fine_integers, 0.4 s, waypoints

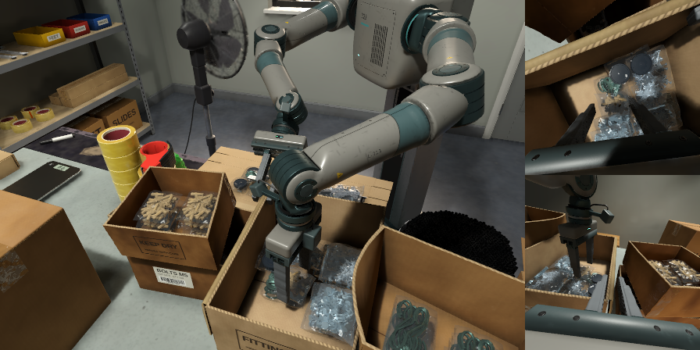R 687 431 205, 58 70 -42, 77 -64 0, 24. L 689 608 123, 0 0 -100, -80 -61 0, 80. Camera 876 1017 714, -25 -77 -59, -94 34 -5
68676,43138,20547,-21059,-9816,-13381,2442,68893,60753,12301,28139,-13926,53,8048

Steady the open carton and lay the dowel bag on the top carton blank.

68723,43160,20573,-21185,-9800,-13346,1842,68848,60762,11167,28139,-13921,63,8048
